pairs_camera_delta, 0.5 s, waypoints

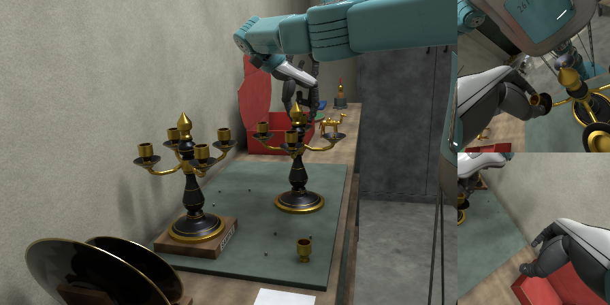R 207 -209 1097, 8 95 30, -100 8 3, 28, tips 15 17 124, 15 76 125, 6 44 74. L 174 -83 919, 8 95 30, -100 8 3, 10, tips 15 -29 125, 16 -64 126, 7 -45 62. Camera 408, -8 -95 -30

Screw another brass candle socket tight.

R: position x=+1 y=+0 z=+0 thumb thumb_x=+0 thumb_y=+0 thumb_z=+0 index index_x=+0 index_y=+1 index_z=+0 middle middle_x=+0 middle_y=+0 middle_z=+0 | L: position x=-2 y=-2 z=-1 rotation rx=-0.1 ry=-0.1 rz=+0.1 grip=+5 thumb thumb_x=+0 thumb_y=+4 thumb_z=+0 index index_x=+0 index_y=-3 index_z=+0 middle middle_x=+0 middle_y=+0 middle_z=+0
